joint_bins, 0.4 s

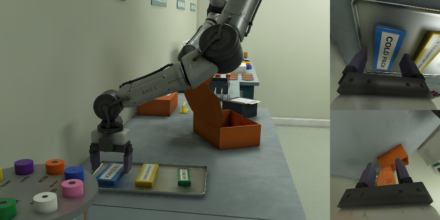R joints -57 42 -9 121 61 -48 -65, 33 -252 132, -4 59 -81, -92 28 25, 50. L joints 29 22 -48 57 39 -68 83, 503 254 35, 0 0 -100, -86 51 0, 82. Torso joints 599. Base. Camera 683 1263 432, -31 -92 -23, -95 32 0

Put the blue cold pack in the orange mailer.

128 128 128 128 128 128 128 135 129 123 128 114 128 136 123 222 128 128 128 128
